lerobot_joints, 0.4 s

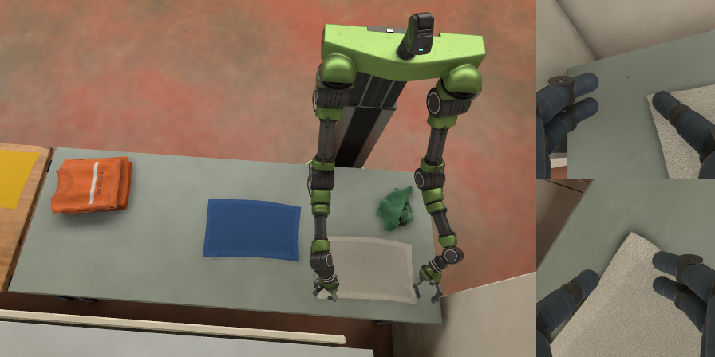R joints -3 33 53 35 -47 119, 753 -143 867, 21 0 -98, -69 -71 -15, 44, tips 0 -31 145, 12 30 147, -12 30 146. L joints 17 22 63 48 -71 26, 733 309 871, 77 2 -63, -20 -94 -27, 45, tips 0 31 146, 12 -30 147, -12 -30 147. Torso joints 693. Base. Camera 986 -404 2599, -40 -2 -91, -9 100 2
{"right_j1.pos": -2.8, "right_j2.pos": 33.0, "right_j3.pos": 52.5, "right_j4.pos": 35.3, "right_j5.pos": -47.5, "right_j6.pos": 118.9, "right_grip.pos": 35, "right_thumb_x.pos": 0.0, "right_thumb_y.pos": -31.4, "right_thumb_z.pos": 145.4, "right_index_x.pos": 11.5, "right_index_y.pos": 30.1, "right_index_z.pos": 146.5, "right_middle_x.pos": -11.5, "right_middle_y.pos": 30.2, "right_middle_z.pos": 146.3, "left_j1.pos": 17.0, "left_j2.pos": 22.0, "left_j3.pos": 62.9, "left_j4.pos": 48.0, "left_j5.pos": -70.6, "left_j6.pos": 25.7, "left_grip.pos": 35, "left_thumb_x.pos": 0.0, "left_thumb_y.pos": 31.4, "left_thumb_z.pos": 145.8, "left_index_x.pos": 11.5, "left_index_y.pos": -30.5, "left_index_z.pos": 146.8, "left_middle_x.pos": -11.5, "left_middle_y.pos": -30.2, "left_middle_z.pos": 146.5, "t1.pos": 692.8, "forward.pos": 0.0, "left.pos": 0.0, "turn_left.pos": 0.0}

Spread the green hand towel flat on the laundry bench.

{"right_j1.pos": -2.7, "right_j2.pos": 30.6, "right_j3.pos": 59.7, "right_j4.pos": 33.2, "right_j5.pos": -52.3, "right_j6.pos": 122.3, "right_grip.pos": 42, "right_thumb_x.pos": 0.0, "right_thumb_y.pos": -35.5, "right_thumb_z.pos": 145.4, "right_index_x.pos": 11.5, "right_index_y.pos": 34.3, "right_index_z.pos": 146.5, "right_middle_x.pos": -11.5, "right_middle_y.pos": 34.4, "right_middle_z.pos": 146.3, "left_j1.pos": 16.2, "left_j2.pos": 20.7, "left_j3.pos": 69.8, "left_j4.pos": 46.9, "left_j5.pos": -74.8, "left_j6.pos": 39.6, "left_grip.pos": 42, "left_thumb_x.pos": 0.0, "left_thumb_y.pos": 35.5, "left_thumb_z.pos": 145.8, "left_index_x.pos": 11.5, "left_index_y.pos": -34.2, "left_index_z.pos": 146.8, "left_middle_x.pos": -11.5, "left_middle_y.pos": -34.3, "left_middle_z.pos": 146.5, "t1.pos": 692.8, "forward.pos": 0.0, "left.pos": 0.0, "turn_left.pos": 0.0}
